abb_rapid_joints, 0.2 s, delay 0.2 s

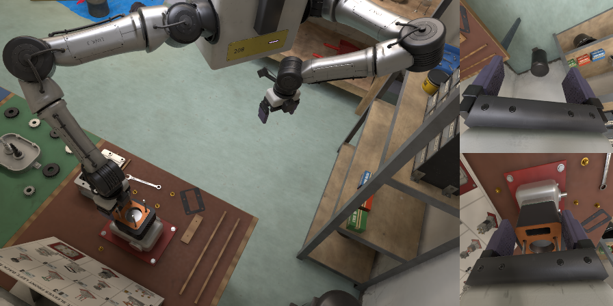R joints 47 94 -88 111 75 -51 -14, 286 -543 165, 0 -1 -100, -61 79 -1, 73. L joints 107 7 -117 138 -97 61 -51, 250 12 319, 0 0 -100, 0 100 0, 94. Torso joints 519. Base. Camera 774 -526 1164, -44 33 -84, 44 89 12
T_ROB_R: MoveAbsJ [46.5,93.6,-88.2,111.1,74.5,-50.6,-14.2], vmax, fine, tool0;
T_ROB_R: g_MoveTo 73.3;
T_ROB_L: MoveAbsJ [106.9,7.3,-116.6,138.1,-96.6,61.4,-51.5], vmax, fine, tool0;
T_ROB_L: g_MoveTo 94.0;
Set_torso [519.3];
Set_base [0.0,0.0,0.0];

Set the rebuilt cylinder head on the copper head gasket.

T_ROB_R: MoveAbsJ [46.9,94.5,-87.6,111.9,75.1,-51.4,-14.5], vmax, fine, tool0;
T_ROB_R: g_MoveTo 86.4;
Set_base [-0.1,-0.1,0.0];
